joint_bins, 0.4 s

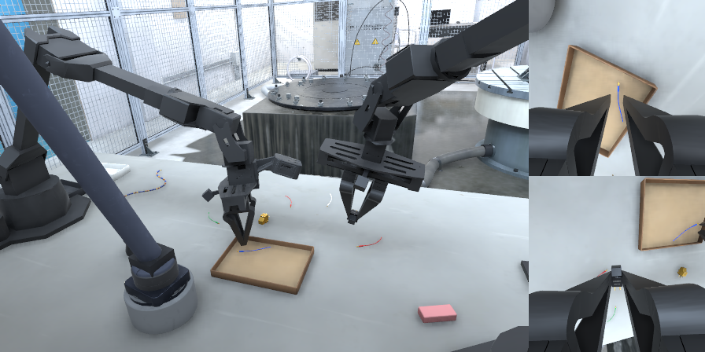R joints 52 -9 128 8 49 37, 242 -208 933, 6 23 -97, -19 96 22, 11. L joints 74 33 79 10 62 13, 170 -34 874, -11 -14 -98, 84 52 -17, 14. Camera -251 -371 1240, 75 51 -42, 53 -84 -7

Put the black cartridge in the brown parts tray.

180 158 98 100 143 197 3 109 99 141 129 143 111 56
